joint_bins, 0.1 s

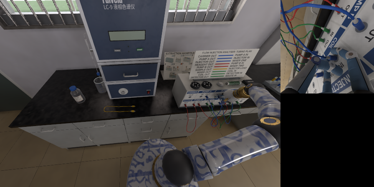R joints -94 -62 -125 64 -29 53 -43, 468 -524 142, 47 -2 -88, 88 -4 47, 29, tips 0 29 102, 16 10 146, -17 9 147. Torso joints 544. Base. Head -5 47. Camera 19 144 748, 68 -6 -73, -9 -100 0

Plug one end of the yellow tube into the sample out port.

129 130 129 128 129 131 128 50 128 128 128 128 128 128 128 128 128 128 128 128 128 128 128
